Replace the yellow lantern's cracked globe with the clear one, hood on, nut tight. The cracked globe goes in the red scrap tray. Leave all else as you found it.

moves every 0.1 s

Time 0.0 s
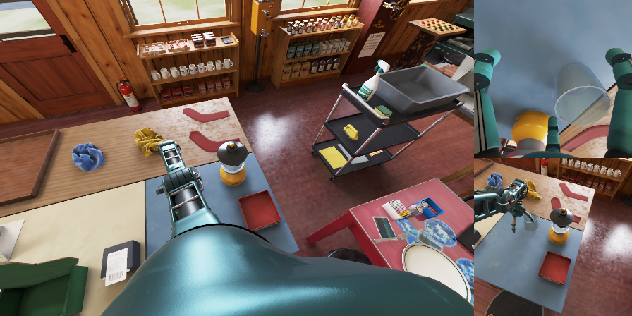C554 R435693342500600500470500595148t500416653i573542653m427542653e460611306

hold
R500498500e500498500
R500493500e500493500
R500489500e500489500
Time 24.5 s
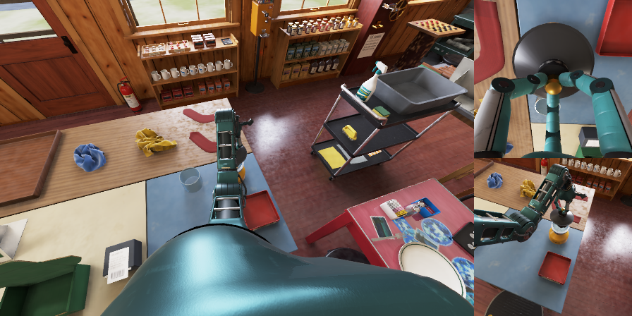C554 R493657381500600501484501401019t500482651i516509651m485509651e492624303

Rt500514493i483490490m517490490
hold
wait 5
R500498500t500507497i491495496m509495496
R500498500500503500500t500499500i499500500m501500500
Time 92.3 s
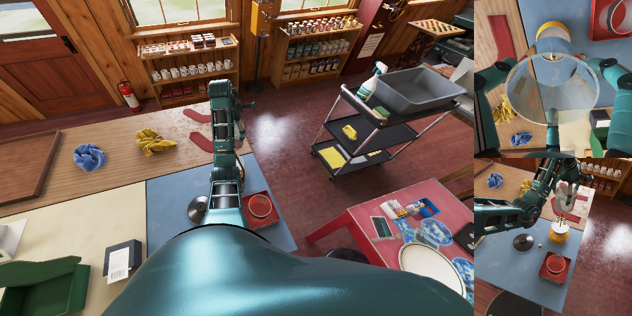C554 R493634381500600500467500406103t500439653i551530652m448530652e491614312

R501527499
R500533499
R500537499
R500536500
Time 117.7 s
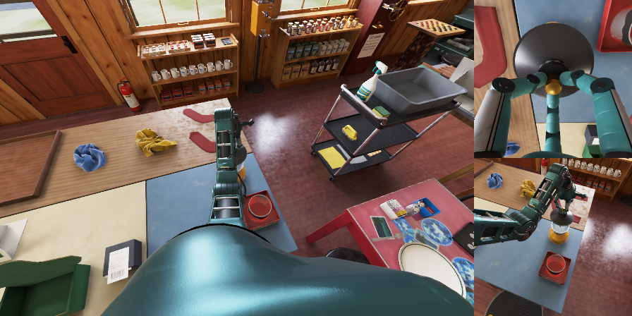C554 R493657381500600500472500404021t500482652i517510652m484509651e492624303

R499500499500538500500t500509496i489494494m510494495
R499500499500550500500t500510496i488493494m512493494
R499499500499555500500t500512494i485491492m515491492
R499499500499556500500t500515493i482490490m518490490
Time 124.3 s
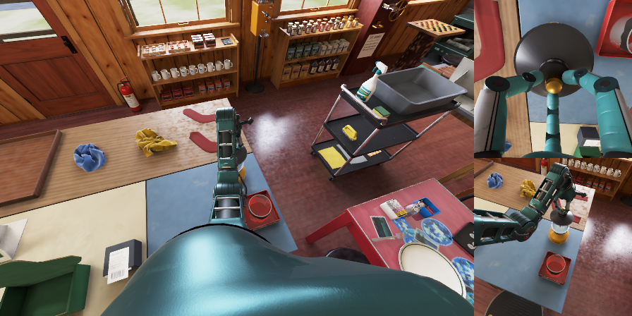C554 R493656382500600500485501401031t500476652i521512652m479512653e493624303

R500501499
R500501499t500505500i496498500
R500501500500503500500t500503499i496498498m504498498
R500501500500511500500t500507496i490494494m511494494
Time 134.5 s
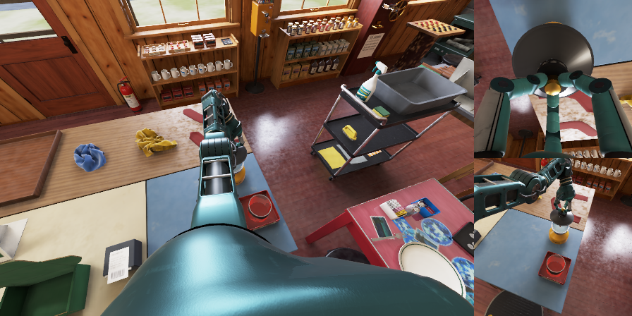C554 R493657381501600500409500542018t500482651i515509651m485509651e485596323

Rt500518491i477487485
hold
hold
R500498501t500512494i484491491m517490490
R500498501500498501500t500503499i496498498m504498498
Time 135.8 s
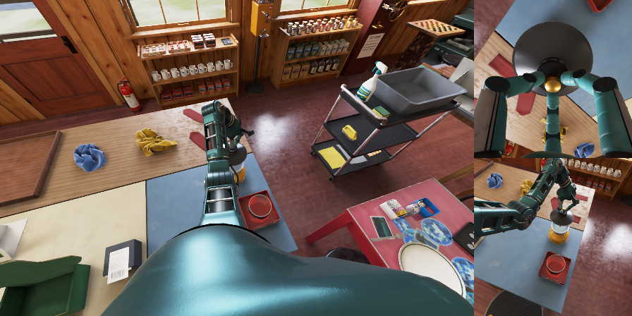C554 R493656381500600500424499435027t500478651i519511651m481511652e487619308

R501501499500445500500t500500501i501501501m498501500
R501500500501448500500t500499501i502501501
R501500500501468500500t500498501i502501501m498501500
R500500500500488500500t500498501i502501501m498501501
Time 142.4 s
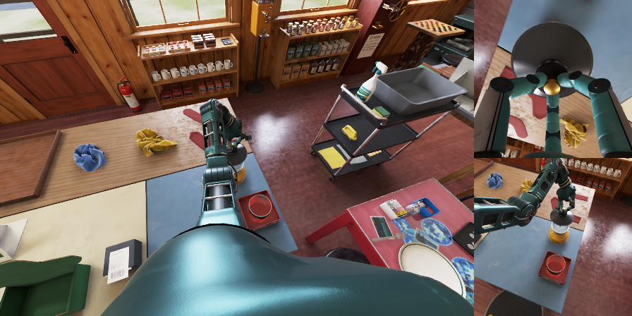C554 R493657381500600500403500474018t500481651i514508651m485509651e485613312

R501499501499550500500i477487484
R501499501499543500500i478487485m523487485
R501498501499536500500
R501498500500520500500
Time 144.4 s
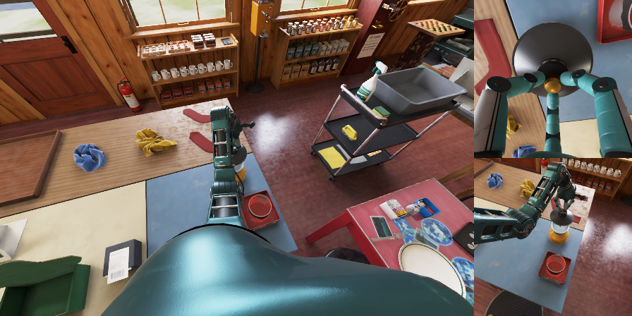C554 R493656381500600499461500408026t500478651i518511651m481511652e490623304

R501499500501473500500m499500500
R500500500t500499500i502501500m499501500
R499500500500499501500
Rt500498501i503502501m498501501
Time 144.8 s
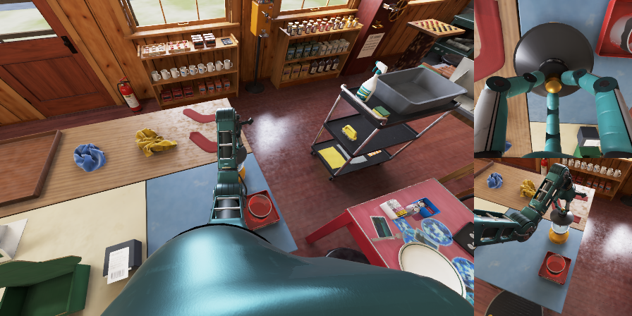C554 R493656381500600501485501401029t500477652i520511651m480511652e493624303

Rt500498501
Rt500502501i499499501m502499501
R501501500t500504500i497498501m504498500
Rt500505500m504497500
R500501500500501500500i496498500m503498500
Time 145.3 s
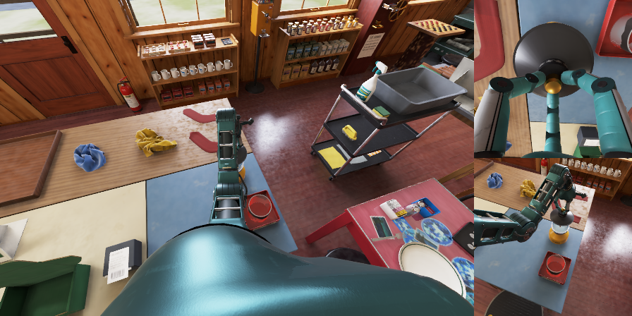C554 R493656381500600500485500401025t500480652i519511653m482510653e493624303

R500501499500504500500t500504498i494497497m506497497
R500501499500513500500t500509496i489493494m512493494
R500501500499525500500t500509496i489494494m512493494
R499500500499540500500t500510495i489494494m513493493
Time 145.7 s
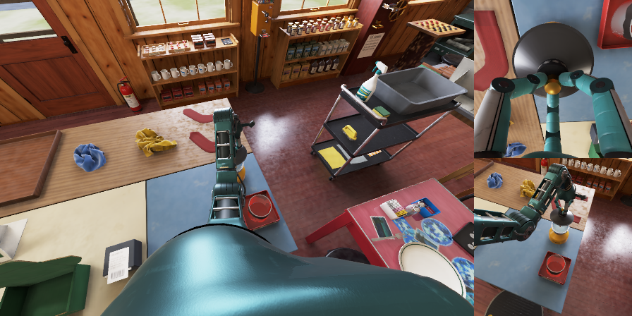C554 R493657381499600500465500406020t500482652i516509651m484509652e491624303

R499500500500551499500i488493494
R499500500500555499500t500511495i487492493m514492492
R499500500500555500500t500513494i484491491m517490490
R499499500500556500500t500515493i481489489m520488488
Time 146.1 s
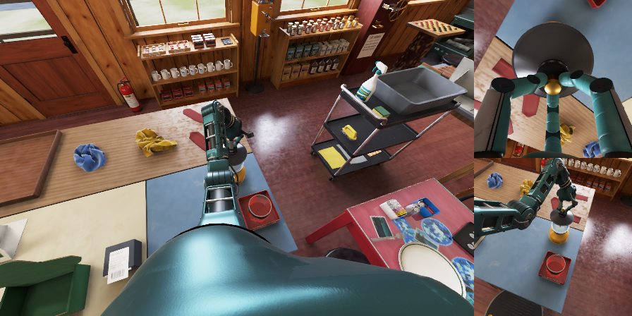C554 R493657381499600500409499459019t500482651i516509651m484509651e486616310

R499499500499554499500t500515492
R499499501499548499500
R499499501500542500500
R500499500500532500500
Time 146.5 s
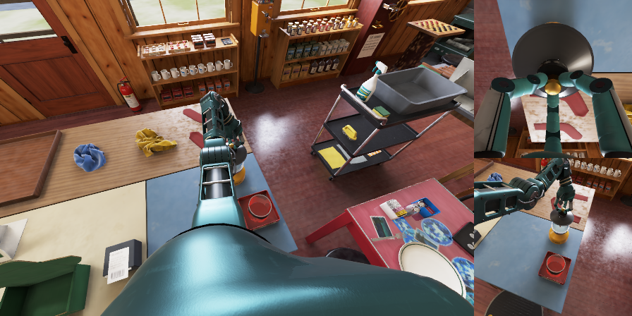C554 R493657381500600500405500530019t500482651i516509651m485509651e485599321

R500499500500517500500
hold
hold
hold
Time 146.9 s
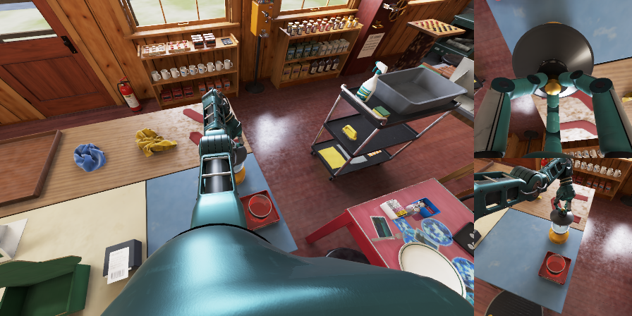C554 R493657381500600500410500544019t500483651i516509651m485509651e485594323

hold
hold
R500498501
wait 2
Rt500512494i485491492m516490491
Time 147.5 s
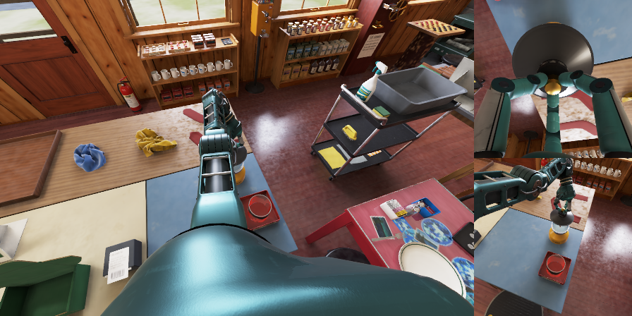C554 R493657381500600500410500544019t500482651i516509651m485509651e485593324

R499497501500498500500t500505498i494497497m506496497
R499497501500489500500t500499500i501500500m499500500
R500497501500477500500t500499500
R500498500500462500500t500499500i501501500m499501500
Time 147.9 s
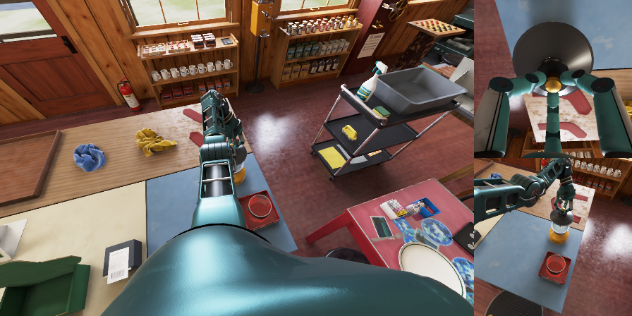C554 R493656382500600500402500521024t500480652i518511652m484510652e485599321

R499499499500451500500t500499499i501500499m498501500
R500501499500445500500t500498499i501501499m497502500
R500501499500444500500
R501501499500445500500
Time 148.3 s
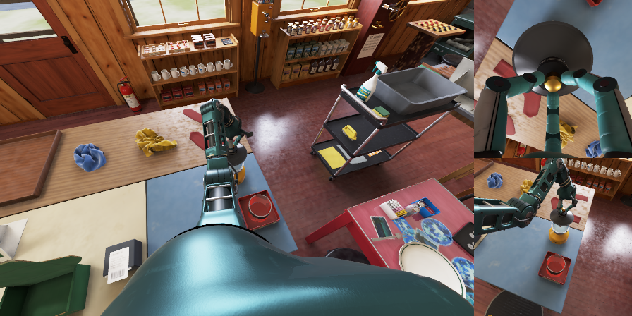C554 R493656382500600500412500452028t500478651i519511651m481511652e486616310

R501500499500445500500m499501500
R501500499500445500500t500499501i501501501m498501501
R501500500501448500500t500498501
R501500500501467500500i502501501
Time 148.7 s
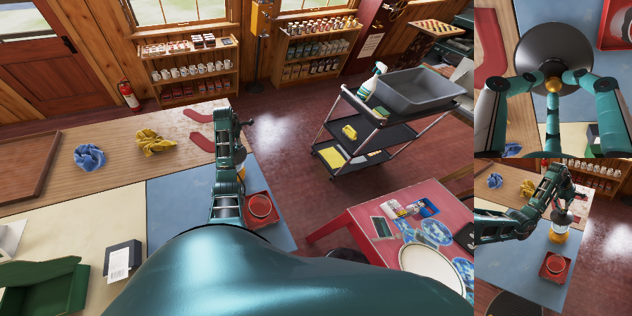C554 R493656382500600500481500402031t500476652i521512652m479512653e491624304

hold
hold
hold
hold
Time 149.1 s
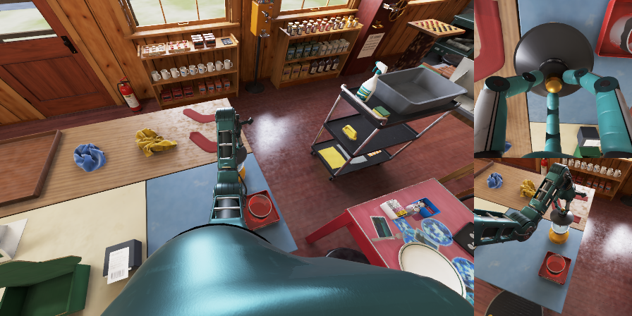C554 R493656381500600500485500401032t500476652i521512652m479512653e493624303

hold
R500501499
hold
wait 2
R500500500t500504500i496498500m505497500
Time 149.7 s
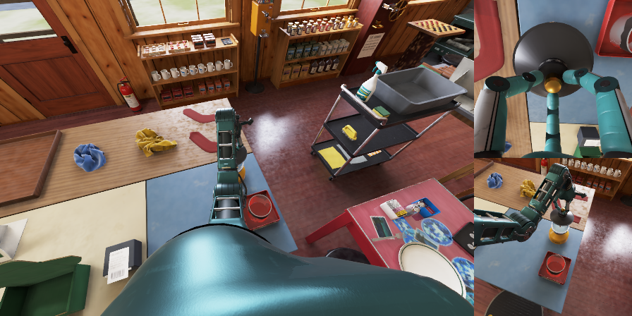C554 R493656381500600500484500401032t500476652i521512652m479512653e492624303

R501501500
Rt500504500i496498500
R500501500500503500500t500502499i497498498m504498498
R500501500500511500500t500510495i486492493m515491492
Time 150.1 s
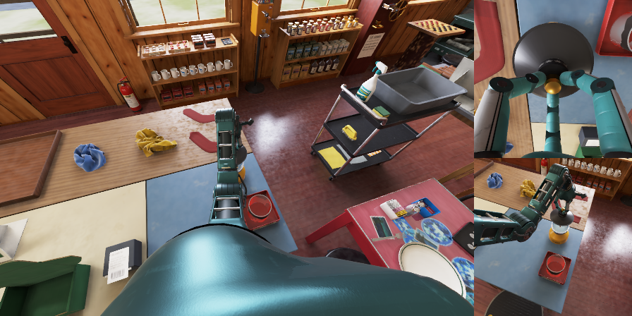C554 R493657381500600500481500402022t500480652i517510651m484509652e492624303

R500501500500522500500t500512494i484491491m517490490
R500500500500537500500t500514494i483490491m519489489
R500500500500549500500t500515493i482489489m520488487
R500499500500554500500t500516492i481489488m522487486
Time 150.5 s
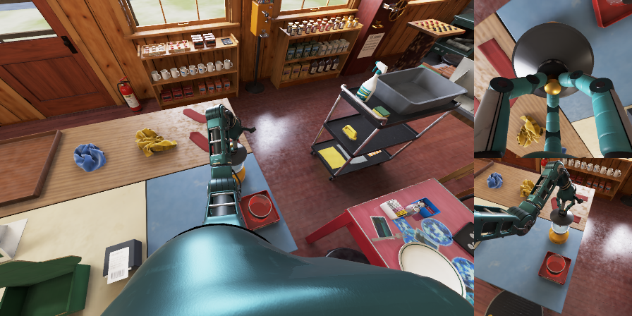C554 R493657381500600500429500430019t500482651i515509651m485509652e488621306

R499499500500555500500t500517491i478487486m524486484
R499499500500556500500t500519490i476486484m526485482
R500499500500555500500t500520489i475486483m527484481
R500499500499549499500
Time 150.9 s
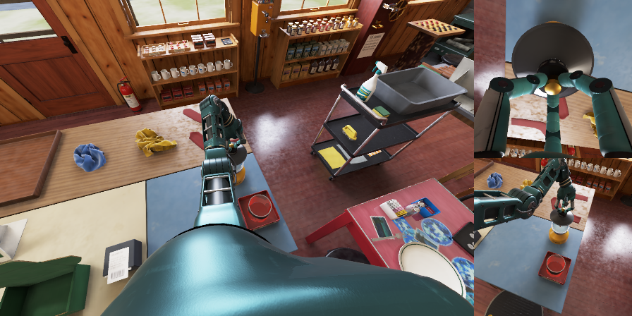C554 R493657381500600501400500504018t500482651i515509651m485509651e485609315

R499499501499543500500i476486484
R500499500500535500500t500519490
R500499500500519500500
Rt500516492i480488487m522487485
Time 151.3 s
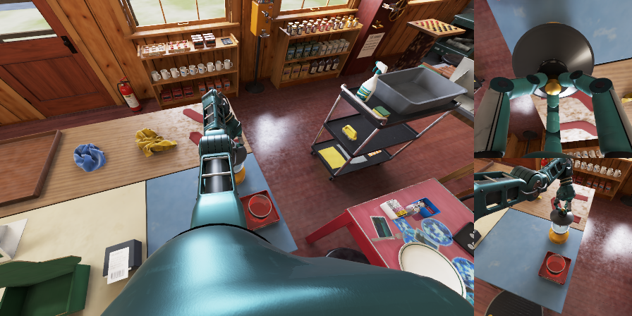C554 R493657381501600500410501543018t500482651i515509651m485509651e485594323

R500499500500501501500t500513494i484491491m519489489
hold
R500499500500500500500
Rm519489489
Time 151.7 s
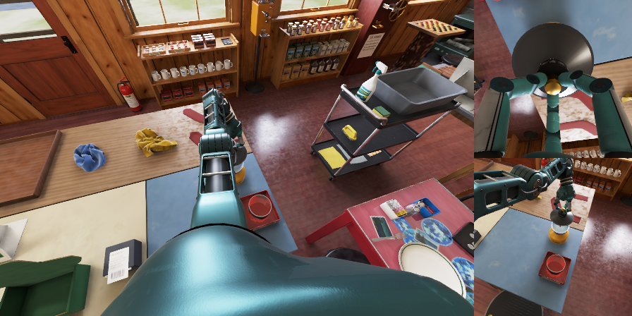C554 R493657381500600500410500544019t500482651i515509651m485509652e485593324

hold
hold
Rt500513494m518489489
R500498500
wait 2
Rt500508497i490494495m512493494
R500497500500498500500t500502499i497499499m503498499
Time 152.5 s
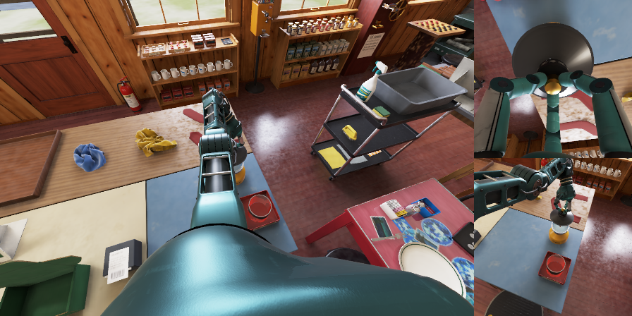C554 R493657381500600500410500543020t500481651i516509651m485509652e485593324

R500497501500489500500t500499500i501500500m499500500
R500497500500477500500t500499500m499501500
R500498500501462500500t500499499i501501499m498501499
R500500499500451500500t500498499i501500499
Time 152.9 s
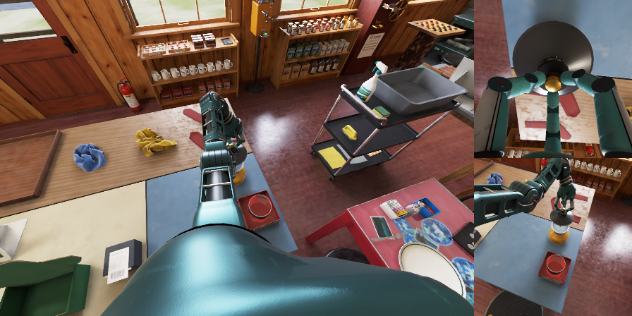C554 R493656382500600500400500502025t500479651i519511652m483510652e485604318

R500500499500446500500t500498500i501501499m498501500
R500500499500444500500
R501501499500444500500m498501500
R501501499500444500500t500499500i501501500m497502500
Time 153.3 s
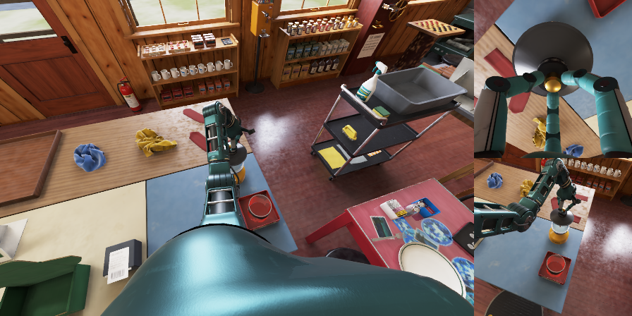C554 R493656381500600499432499427028t500477652i519511651m481511652e487619308

R501500500500445500500i502501501
R500500500501449500500t500498501m498501501
R501500500501468500500i502501501
hold
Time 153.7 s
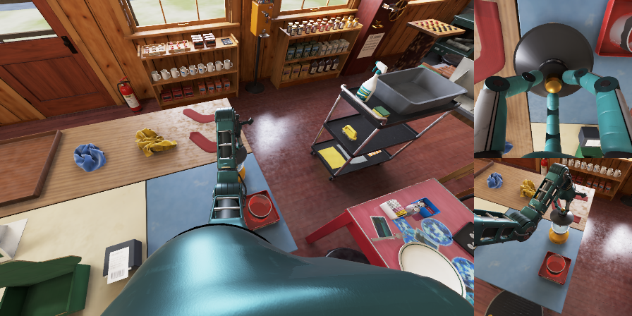C554 R493656382501600500484501401033t500475652i521512652m478512653e492624303

R500500500m499500500
R499500500500500501500
hold
hold
hold
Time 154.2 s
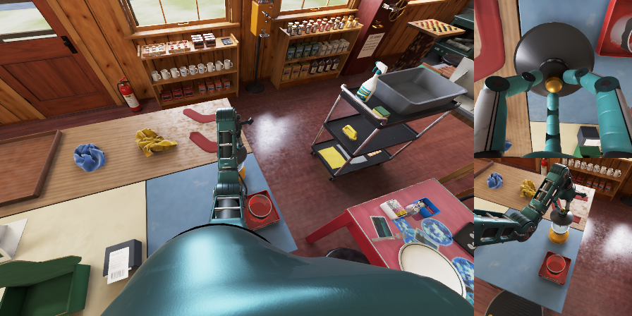C554 R493656382500600501485501401034t500475652i522513652m478513653e493624303

hold
R500501499
hold
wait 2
R501500500t500505500i497498500m504497500
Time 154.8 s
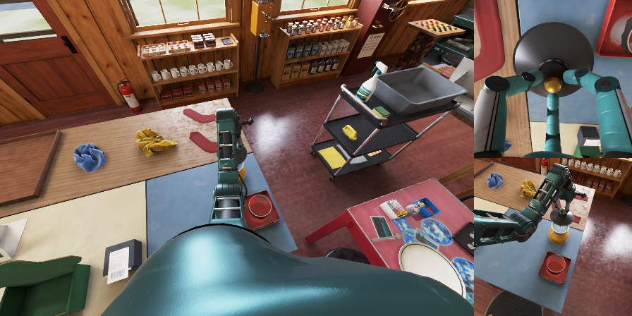C554 R493656381500600501485500401034t500475652i522513652m478513653e493624303

R501501500
R500501500499501500500t500505500i496498500m505497500
R500501500499503500500t500503500i496498500m504498500
R500501500500511500500t500504498i495497498m506497497
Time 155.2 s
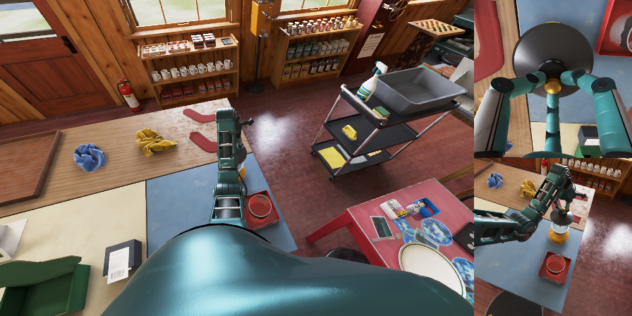C554 R493657381500600500483500402024t500480653i518510652m482510653e493624303

R500501500500522500500t500511495i487493493m514492492
R500500500500537499500t500509496i491495495m512493494
R500500500500549499500t500509496i490494495m512493494
R500499500500554500500t500511495i488493494m514492493
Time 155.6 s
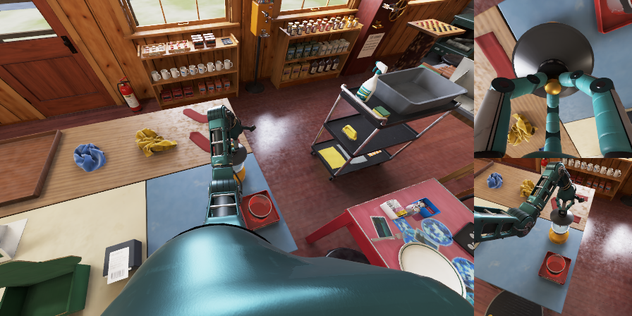C554 R493657381500600500436500423020t500482652i516509651m484509652e489621306

R500499500500555500500t500512494i486492492m516491491
R500499500500556499500t500514493i484491491m518490490
R500499500500555499500t500515492i482490489m519489488
R500499500500548500500t500516492i481489488m520488487
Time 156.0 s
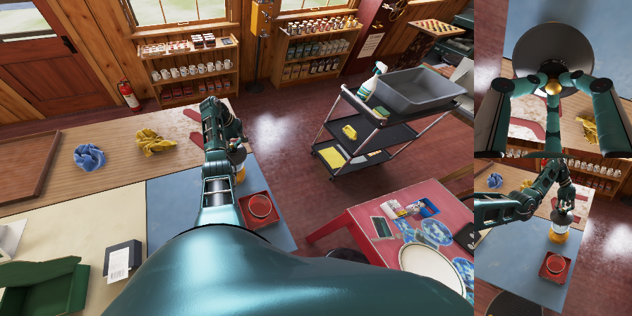C554 R493657381500600500400500495019t500482651i516509651m485509651e485609315

R500499500500542500500
R500499500500535500500
R500498500500520500500t500517492i480488488m521488487
R500498500500507500500t500514493i483490490m518490490
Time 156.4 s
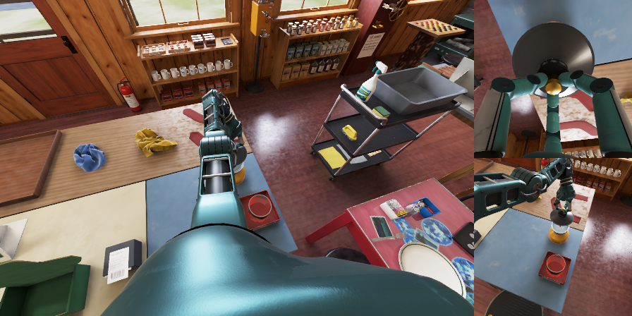C554 R493657381500600500410500543019t500483651i516509651m485509651e485594323

Rt500511495i487492493m514492492
hold
Rt500511495i487492493m514492493
Ri487492493
R499498500
hold
Rt500510495i488493493m513493493
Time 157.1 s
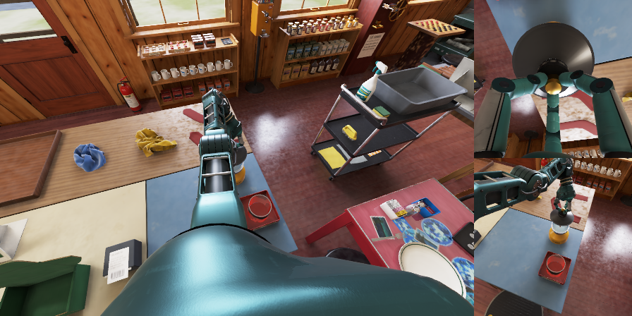C554 R493657381500600500410500544019t500482652i516509651m484509652e485593323

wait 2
R499497500t500508496i491494495m510494495
R499497500500498500500t500502499i497498499m503498499
R500496500500489500500t500499500i501500500m499500500
R500496500500477500500t500499500i501501500m499501500
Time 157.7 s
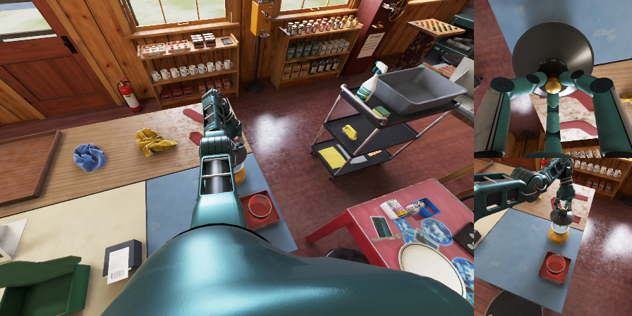C554 R493657381500600500407500537022t500480652i517510652m484509652e485596322

R499498499500462500500t500499499i501501499m498501499
R499500499500451500500t500499499i501501499m498501499
R500501499500446500500t500498499m497501500
R501501499500444500500
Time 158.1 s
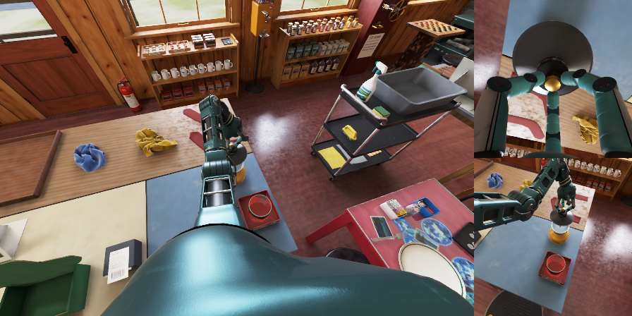C554 R493656382499600500404500471027t500478651i519511651m482511651e485613313

R501501499500444500500t500499500
R501500499500445500500t500499501i501501501m498501501
R501500499500445500500t500499501
R501500500501448500500t500499501i502501501
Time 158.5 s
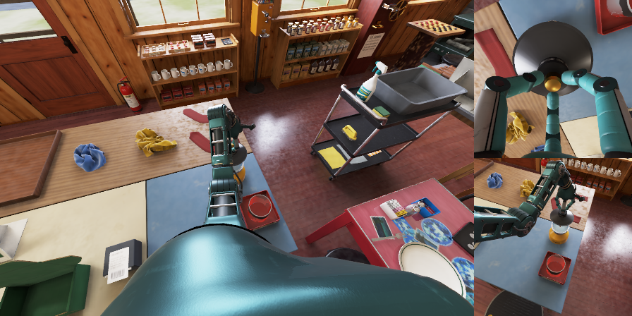C554 R493656381500600499457499410030t500476652i520512652m480512652e490623305

R501500501501468500500m499501500
R501500500500489500500t500499500
hold
hold
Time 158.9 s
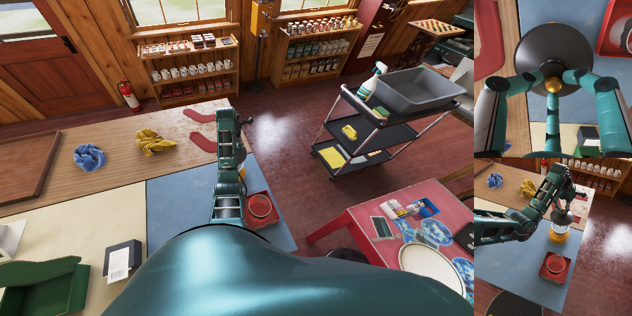C554 R493656381500600500485500401032t500475652i521512652m479512652e492624303

hold
hold
R500501499
R500502499
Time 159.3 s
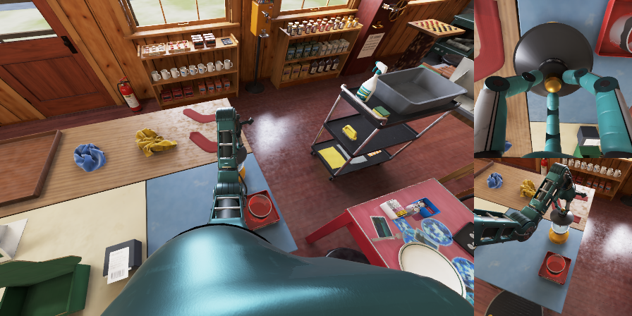C554 R493656381500600500484500401033t500475652i521512652m479512652e493624303

hold
R500500500
hold
hold
Rt500505500i496498500m504498500
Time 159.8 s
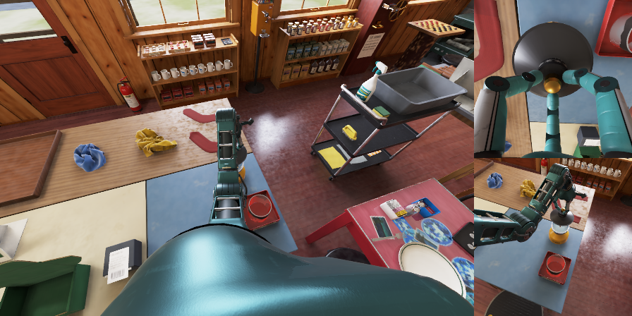C554 R493656381500600500484500401033t500475652i521512652m479512652e493624303

R500501500
Rt500505500i496498500m504498500
R500501500500503500500t500503499i496498499m504498499
R500501500500511500500t500511495i486492493m514492493
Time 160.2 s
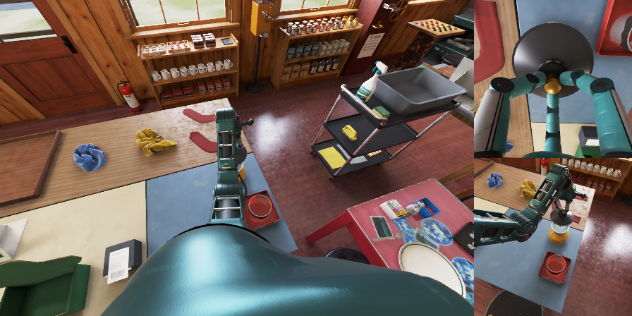C554 R493657381500600500483500402023t500480652i517510652m483510652e492624303

R500500500500522500500t500518491i478487487m522487487
R500500500500537500500i479488487m521488487
R500500500500549500500i481489488
R500499500500554499500t500515492m519489488
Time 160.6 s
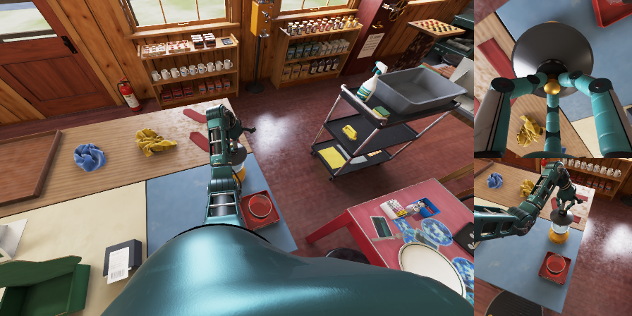C554 R493657381499600500429499430019t500482651i515509651m485509651e489621305

R500499501500556499500i482490489
R500499501500555500500t500515493m518489489
R500499500500554500500
R500499500500549500500
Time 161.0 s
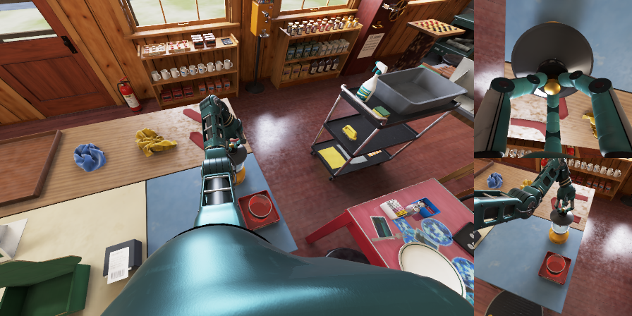C554 R493657381500600501400500504019t500482651i515509651m485509651e485609315

R500499501499542500500t500515492m519489488
R501499500499535500500
R501499500500521500500
hold
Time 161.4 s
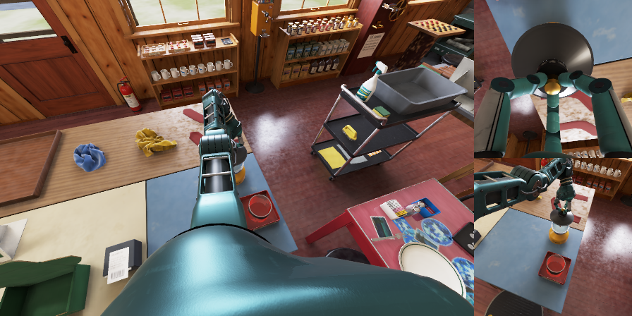C554 R493657381500600500410500544019t500482651i515509651m485509651e485593323

hold
Ri482489489m518489489
Rt500507497i491495496m509494496
R501498500500498500500t500499500i500500501m501500500
R501498500500489500500i501500500m499500500
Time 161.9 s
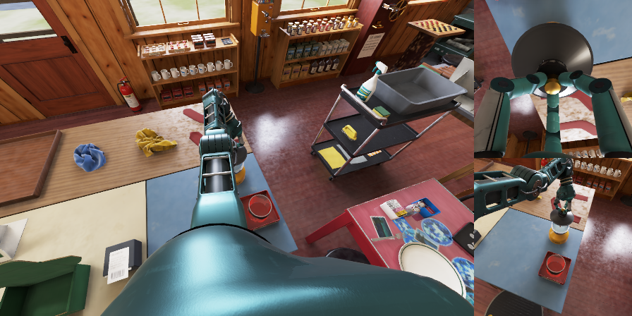C554 R493657381500600500410500543021t500481652i516509652m484509652e485593323

R501498500500477500500t500499499i501501499m499501499
R500499499500462500500t500499499m498501499
R500499499500451500500t500498500i501501499m498501500
R500500499500446500500t500498500m498501500
